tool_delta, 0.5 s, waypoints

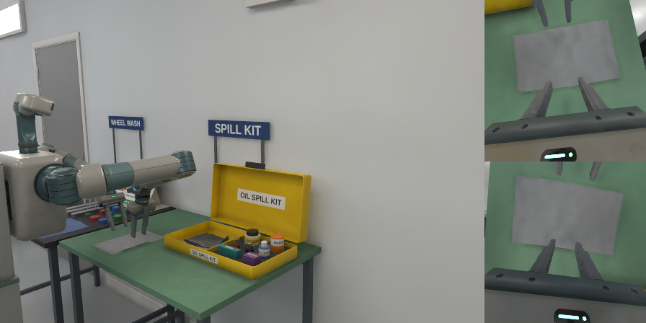R -504 637 1834, -19 97 17, 67 0 74, 46. L -628 637 1947, 32 91 -28, -67 0 -74, 62. Base. Camera 697, 0 16 99, 100 1 0

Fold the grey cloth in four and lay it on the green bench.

R499500539500500500500 L506500542500500500508 B500500500
